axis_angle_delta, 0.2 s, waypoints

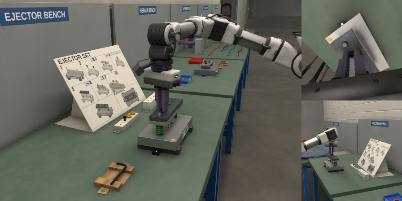R 587 444 136, -1 0 -100, 99 -14 -1, 12. Base. Camera 158 1130 435, 54 -78 -32, -83 -56 -2

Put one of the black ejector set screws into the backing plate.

position: 0.0 0.0 -0.2; rotation: -0.01 -0.01 -1.00 54.6; gripper: 0.0
base: 0.0 0.1 0.0
